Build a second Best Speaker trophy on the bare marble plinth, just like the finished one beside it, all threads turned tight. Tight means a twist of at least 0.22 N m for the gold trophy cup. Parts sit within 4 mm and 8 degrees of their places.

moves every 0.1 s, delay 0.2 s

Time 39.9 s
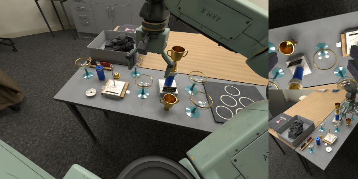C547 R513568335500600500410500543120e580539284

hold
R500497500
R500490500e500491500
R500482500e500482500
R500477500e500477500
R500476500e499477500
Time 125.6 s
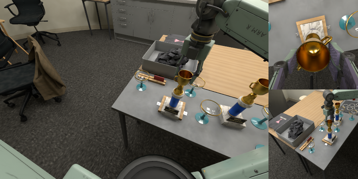C547 R554580345500600500573500431055e587537263

R500501500500552500500e500500500
R500501500500552500500e500500499
R500501500500552500500e500500499
R500501500500551500500e500500499
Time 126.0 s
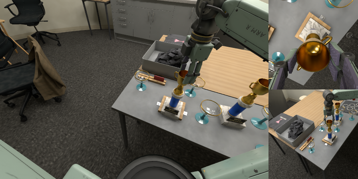C547 R554580345500600500504500400055e587538263

R500501500500541500500
R500501500500521500500
hold
hold
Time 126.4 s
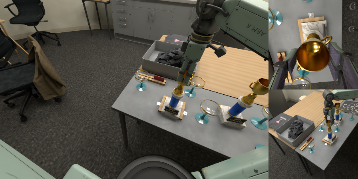C547 R554580345500600500444500417055e587536263

R500501500500499500514
hold
hold
hold
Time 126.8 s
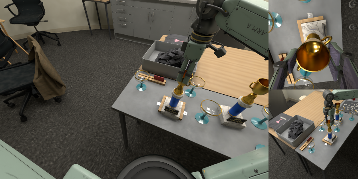C547 R554580345500600499443500418058e586536262

hold
hold
R500498500500499500500
R500490500500492500500
R500482500500483500500
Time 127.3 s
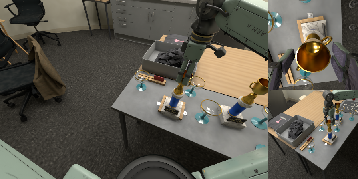C547 R554581345500600500443500418069e586536262

R500486500500467500500
R500495500500453500500e507519510
R500501500500446500500e509525512
R500501500500445500500
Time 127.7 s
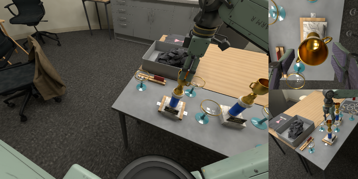C547 R554575345500600500466500406069e587537264

R499500500500445500500e502507504
R499500500500444500500e500501501
R500500500500446500500e499498499
R500500500500445500500e499497498
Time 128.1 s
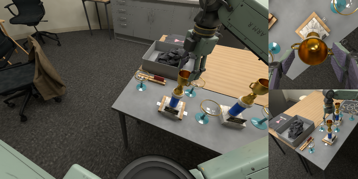C547 R554575345500600500545500411069e589545267

R500500500500446500500e500499499
R500500500500444500500e500500500
R500500500500445500500e501502501
R500501500500447500500e499496498
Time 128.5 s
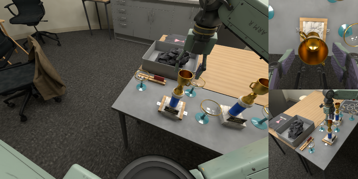C547 R554575345500600500596500470069e589544267

R500510500500459500500
R500517500500475500500
R500514500500487500500
R500505500
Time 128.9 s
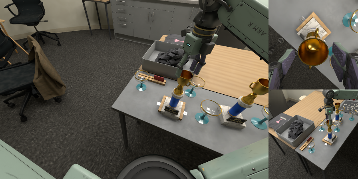C547 R554577345500600500591500541069e589544267

hold
hold
R500500500500501500460
R500500500500500500460
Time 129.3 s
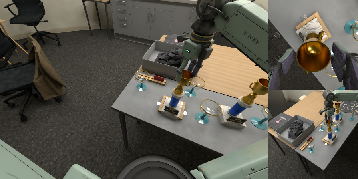C547 R554580345500600500586500551069e590547267

R500500500500500500460
R500500500500500500460
R500500500500500500460
R500500500500500500490
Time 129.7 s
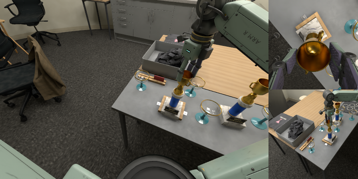C547 R554580345500600500586500551057e590547267

R500500500500500500490
R500500500500500500490
R500500500500501500500
R500501500500508500500
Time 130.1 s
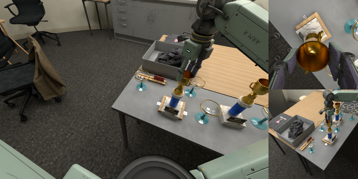C547 R554580345500600500586500551056e590547267

R500501500500518500500
R500502500500531500500
R500502500500541500500
R500502500500547500500
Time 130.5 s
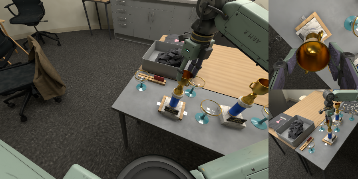C547 R554580345500600500592500540056e590546266

R500502500500548500500
R500502500500549500500e496490496
R500501500500545500500e498495498
R500501500500529500500
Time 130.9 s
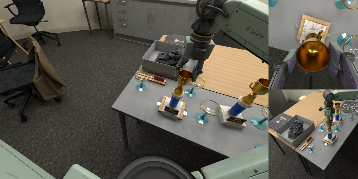C547 R554580345500600500597500477056e588538263

hold
hold
hold
R500501500500508500500e501502500
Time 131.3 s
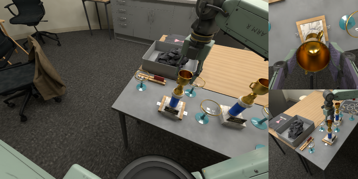C547 R554580345500600500578500438056e587536262

R500501500500518500500e504509503
R500501500500530500500
R500501500500541500500e500499499
R500501500500546500500e500499499
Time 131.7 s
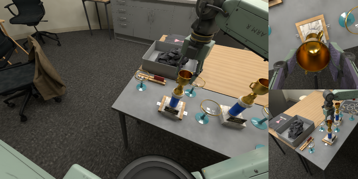C547 R554580345500600500570500429056e587538263

R500501500500546500500e501503500
R500501500500546500500e500501500
R500501500500544500500e500500500
R500501500500530500500
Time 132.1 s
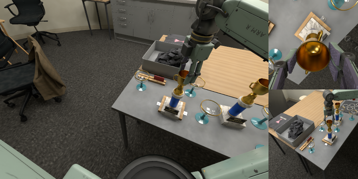C547 R554580345500600500515500401056e587537263

hold
hold
hold
R501501500500503500528
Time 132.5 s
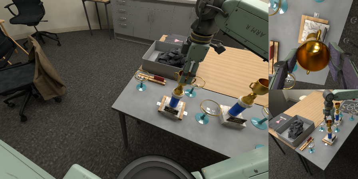C547 R554580345500600500476500403055e587537263

hold
hold
hold
hold
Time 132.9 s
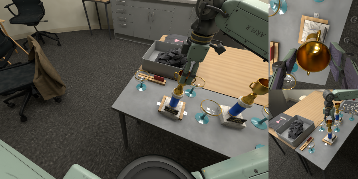C547 R554581345500600500475500403062e587537263

hold
hold
hold
R500495500
R500487500
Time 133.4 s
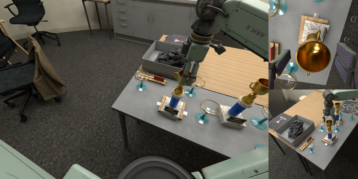C547 R554581345500600500474500404083e587537263

R498478496
R494472489e496490495
R489474478e498491486
R484485466e500494476
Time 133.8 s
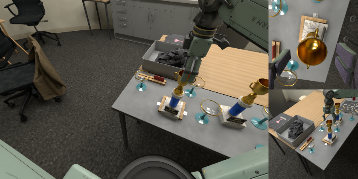C547 R553574343500600500474500404083e586535262

R481493459e502497470
R480497458
R482498462
R485498469
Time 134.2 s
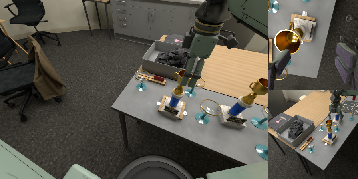C547 R546568329501600501474501404083e586532253

R489499477
R492499484
R496500491
hold
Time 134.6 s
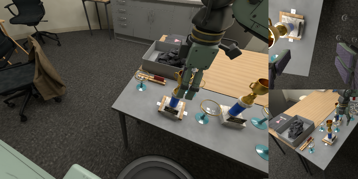C547 R541567317501600501474501404083e586531243

hold
R500500500
hold
hold
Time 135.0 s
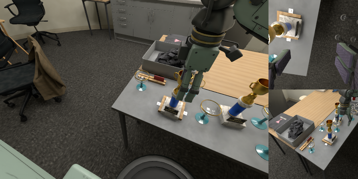C547 R540567315500600500474500404083e586531242

hold
hold
hold
hold
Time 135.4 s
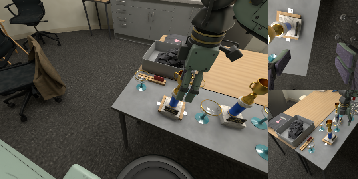C547 R540567315500600500474500404083e586531242

hold
hold
hold
hold
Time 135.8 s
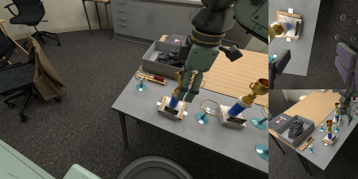C547 R540567315500600500474500404083e586531242

done
